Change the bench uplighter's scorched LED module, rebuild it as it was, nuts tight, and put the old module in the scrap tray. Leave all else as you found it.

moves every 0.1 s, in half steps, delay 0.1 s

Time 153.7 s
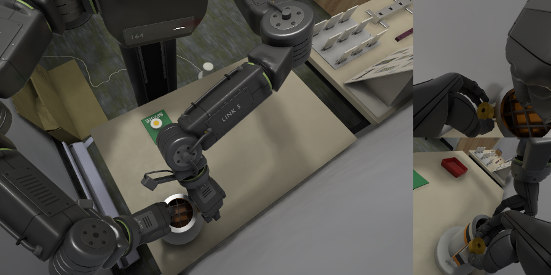C565 R485634264499600500589501546025t514521604i521559605m505558605r492534547l482534543e411582300 L511634271500600500437500578025t510480604i520443605m505443605r492466547l482465543e547570343

R499498506499638497500t499498500i499501500m500502500r500500503l500500502 L503496508499638502500m500497500r500500501l500500501
R501496507498632495500r500499503l500499503 L504496506499632502500t501501500i500499500r500501503l500501503
R503496508500624496500t499499500r500500505l501499505 L504496502496624503500i500498501l501503504
R503496508500620496500t499499500r500500504 L504496500496624503500t501500500r500501505l501502504
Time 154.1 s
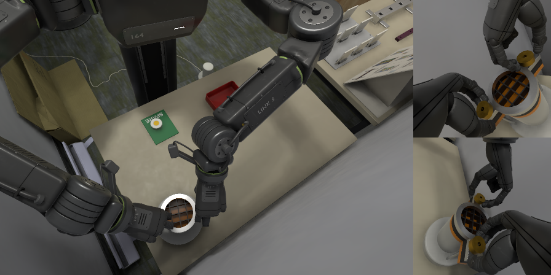C565 R484635264497600500596503473030t514519604i521561605m505560605r492534550l481534545e399572304 L511634272501600501507498600029t511482604i520441605m505440605r492465548l482465544e562571350

R502496505500624496500l501500503 L504496500496626503500l500501503
R504496502497632496500r500500502 L504496500498632504500t501500500r500500503l500500502
R503494499495640497500r500500502l500500502 L502498501498638504500i500499500r500500502l500500502e438568462
R503494499494616499500i499500500 L499498502497616505500m501500500
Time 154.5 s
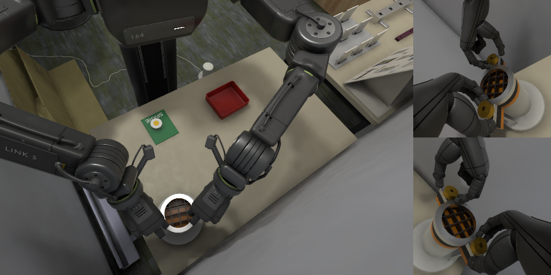C565 R484635265499600502557503418031t513518604i521561605m505561605r492534554l482533549e403565304 L512634271502600501570498571030t512482604i520440606m505439605r492466553l482467548e565582351

R502494501496574500500 L496498503497574505500r500500502
R499496502 L497498505l500500501
hold
hold
